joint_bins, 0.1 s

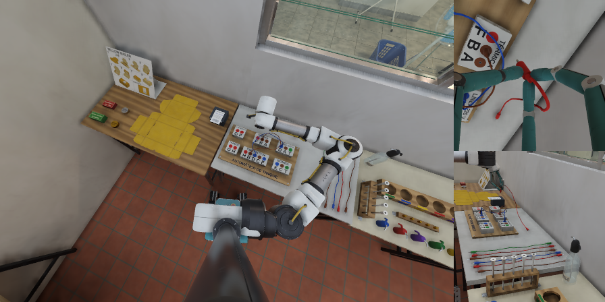R joints 93 46 -93 121 70 -89 92, 598 -178 242, 33 -11 -94, 90 -28 34, 7, tips 0 -15 200, 6 4 200, -6 3 199. Torso joints 411. Base. Camera 42 -5 1108, 36 3 -93, 8 -100 0

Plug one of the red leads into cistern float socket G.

126 116 127 125 121 125 138 0 128 128 128 128 128 128 128 128 128 128 128 128 128
